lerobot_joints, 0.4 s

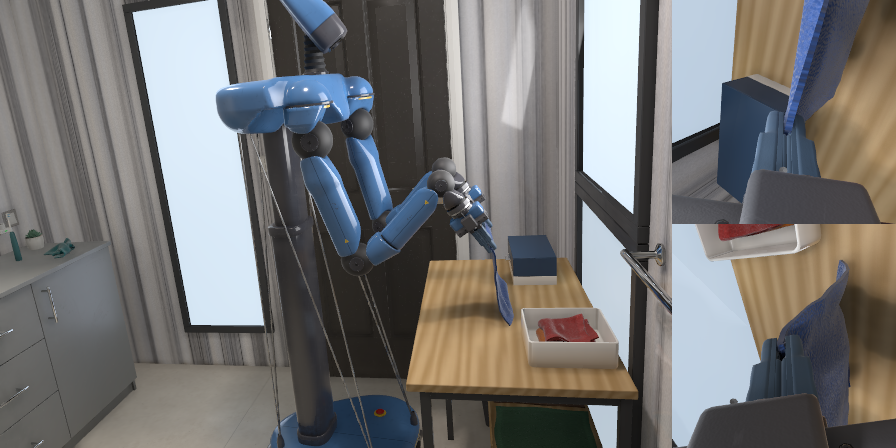R joints -13 9 127 -4 -102 95, 536 -127 236, 56 6 -83, -82 -8 -56, 4. L joints -23 8 128 -16 -105 -70, 513 99 236, 56 6 -83, -82 -8 -56, 3. Torso joints 708. Base. Camera 639 -1604 712, -34 91 -25, 94 32 -11
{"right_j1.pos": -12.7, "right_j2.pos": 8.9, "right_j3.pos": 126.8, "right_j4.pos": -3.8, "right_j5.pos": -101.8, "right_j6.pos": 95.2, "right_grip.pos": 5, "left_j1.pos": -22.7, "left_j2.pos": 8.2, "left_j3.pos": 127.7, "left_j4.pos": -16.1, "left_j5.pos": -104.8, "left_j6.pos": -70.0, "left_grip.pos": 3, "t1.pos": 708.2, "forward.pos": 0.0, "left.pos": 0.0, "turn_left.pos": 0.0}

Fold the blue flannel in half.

{"right_j1.pos": -13.4, "right_j2.pos": 5.2, "right_j3.pos": 130.9, "right_j4.pos": -4.3, "right_j5.pos": -105.1, "right_j6.pos": 95.3, "right_grip.pos": 4, "left_j1.pos": -24.8, "left_j2.pos": 4.8, "left_j3.pos": 131.3, "left_j4.pos": -16.1, "left_j5.pos": -107.9, "left_j6.pos": -68.6, "left_grip.pos": 4, "t1.pos": 708.2, "forward.pos": 0.1, "left.pos": 0.1, "turn_left.pos": 0.0}
